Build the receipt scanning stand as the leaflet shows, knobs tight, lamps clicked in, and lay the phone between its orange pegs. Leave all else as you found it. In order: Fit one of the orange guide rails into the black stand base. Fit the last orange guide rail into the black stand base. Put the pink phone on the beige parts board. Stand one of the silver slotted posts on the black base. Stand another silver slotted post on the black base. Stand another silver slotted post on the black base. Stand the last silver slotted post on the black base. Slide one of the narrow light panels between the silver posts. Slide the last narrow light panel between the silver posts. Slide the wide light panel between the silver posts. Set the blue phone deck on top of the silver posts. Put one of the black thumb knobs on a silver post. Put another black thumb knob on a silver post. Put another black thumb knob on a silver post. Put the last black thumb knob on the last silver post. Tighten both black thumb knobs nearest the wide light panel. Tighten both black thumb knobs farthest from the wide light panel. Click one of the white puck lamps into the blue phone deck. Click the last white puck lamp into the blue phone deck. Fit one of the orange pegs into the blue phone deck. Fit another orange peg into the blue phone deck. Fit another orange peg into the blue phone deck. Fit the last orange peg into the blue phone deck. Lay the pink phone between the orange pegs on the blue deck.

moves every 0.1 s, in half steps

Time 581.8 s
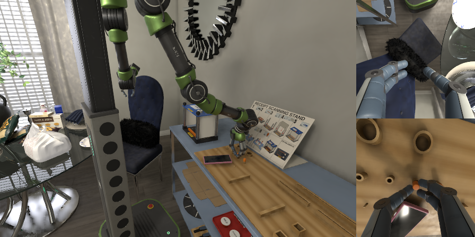C521 R584640465506599490555489417007t500487646i512514648m488508647e516542438 L392586630500600500402500479033t500525645i512475646m488475647e413546549

Rt500503499i500496499m500499500
Rt500507497i500493497m500498498
Rt500511496i500490496m500495497
Rt500512495i500488496m500494497
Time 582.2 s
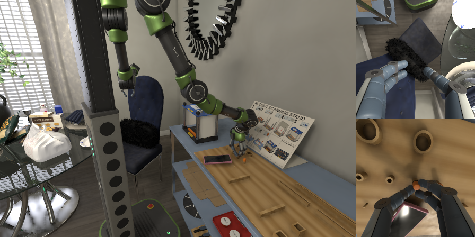C521 R584640465506599490555489417001t500490645i512514647m488504645e516542438 L392586630500600500402500479033t500525645i512475646m488475647e413546549

Rt500510496
Ri500487495
Rt500508496i500486494
hold
